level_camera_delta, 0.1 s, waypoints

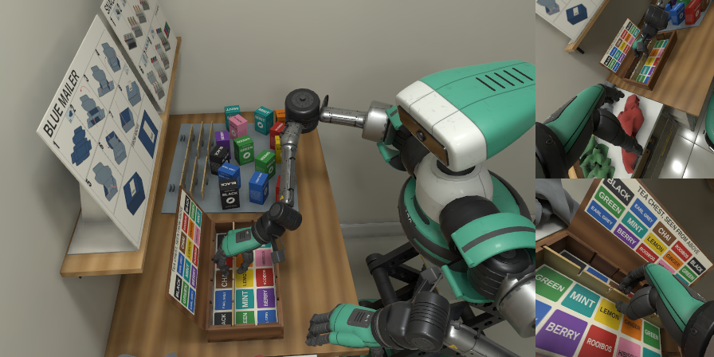R -97 969 710, -15 99 -1, -99 -15 -4, 19, tips 15 30 124, 23 64 126, 6 64 125, -10 41 66, -22 40 58. L 138 778 408, 0 100 1, 85 1 -53, 96, tips 15 12 123, 21 -106 124, 4 -106 125, -13 -107 122, -28 -104 102. Base. Camera 1026, -1 68 74, 100 1 0

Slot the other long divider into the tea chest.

R500485502500500500501t500499500i500501500m500500500r500500500l500499501 L500500500500499500500 B500500500
